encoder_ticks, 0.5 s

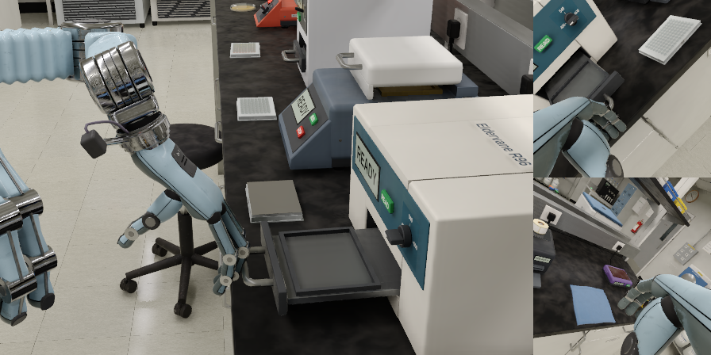R joints 113 43 -73 92 -112 84 -105, 597 30 320, 0 0 -100, 100 0 0, 108, tips 16 23 126, 25 155 127, 7 155 127, -11 156 122, -28 156 103. L joints 9 83 1 124 68 -93 72, 391 375 67, -38 -29 -88, -69 -54 48, 108, tips 16 -23 126, 25 -155 127, 7 -154 128, -11 -156 122, -28 -156 103. Torso joints 411. Camera 995 -138 552, -59 68 -43, 76 65 -1
3335,2539,1214,3096,774,3001,853,108,16,23,126,25,155,127,7,155,127,-11,156,122,-28,156,103,2153,2987,2056,3455,2818,989,2870,108,16,-23,126,25,-155,127,7,-154,128,-11,-156,122,-28,-156,103,411

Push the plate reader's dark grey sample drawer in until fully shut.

3335,2538,1213,3094,774,3001,852,108,16,23,126,25,155,127,7,155,127,-11,156,122,-28,156,103,2268,2961,1978,3235,2800,1026,2703,108,16,-23,126,25,-155,127,7,-156,127,-11,-156,122,-28,-156,103,411
